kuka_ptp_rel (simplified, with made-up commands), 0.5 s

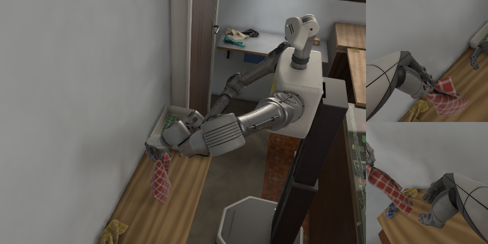R joints 35 25 -75 87 2 -4 115, 530 150 164, -28 87 -41, 95 31 0, 36, tips 14 25 134, 25 77 136, 7 77 136, -12 77 131. L joints 109 85 -145 129 16 -27 97, 547 329 333, 0 0 -100, -97 26 0, 0, tips 17 -42 134, 27 -53 135, 7 -53 136, -12 -52 132. Torso joints 906. Base. Camera 178 1222 1371, 21 -72 -66, -96 -29 1

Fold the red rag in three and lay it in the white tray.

; hold
